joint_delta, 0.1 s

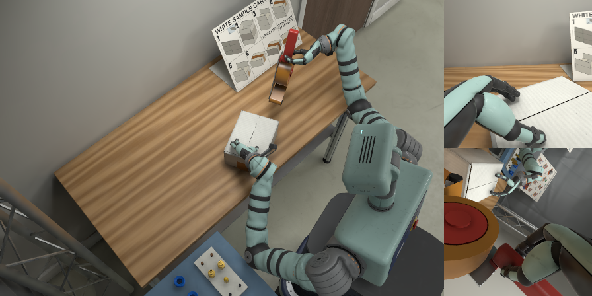R joints 50 42 35 91 129 -112 -77, 588 -370 300, 93 28 -26, -27 96 6, 16, tips 15 22 105, 15 51 106, 4 50 105. L joints 53 13 -33 108 36 -92 109, 561 -61 112, 21 -64 -74, -97 -21 -9, 65, tips 18 -3 106, 17 -81 106, 5 -80 105. Torso joints 164. Base. Camera 162 575 1419, 31 -38 -87, -81 -58 -4

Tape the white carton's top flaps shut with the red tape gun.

R566463473461422518489485t499528488i502482493m500493497 L497499495493498508498504t495503499i500500500m498500501 B500500500
